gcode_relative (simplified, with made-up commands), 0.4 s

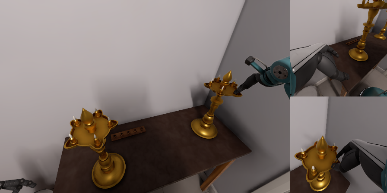R 442 -560 342, 39 16 -91, 38 -92 0, 14, tips 15 27 124, 15 68 126, 6 44 73. L 362 315 149, -18 -65 -74, -96 26 0, 48, tips 15 -4 125, 15 -90 126, 6 -44 74. Base. Head -18 38. Camera 145 -27 651, 75 -24 -62, -31 -95 0

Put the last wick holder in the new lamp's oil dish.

T1 G91 G1 X-1.5 Y7.0 Z33.0 A0.2 B-0.1 C2.0 S14.3
T1 M100 (middle) 0.3 -0.3 0.9
T2 G91 G1 X0.0 Y0.0 Z0.0 A0.0 B0.0 C0.0 S47.8
